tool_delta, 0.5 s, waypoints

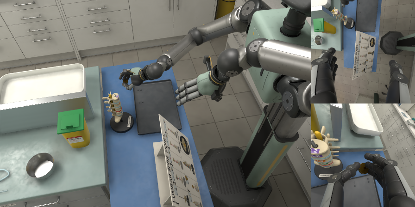R -206 1022 944, -71 63 33, 2 -45 89, 10, tips 0 -16 145, 23 12 146, 0 12 146, -23 18 147. L 121 733 586, -28 93 23, 96 25 13, 126, tips 0 76 145, 23 -74 147, 0 -74 147, -23 -74 147. Base. Camera 1274, -3 79 61, 100 4 0

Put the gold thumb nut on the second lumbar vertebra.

R591471474497499502490t500504499i500500500m500500500r500495499 L500500500 B500500500
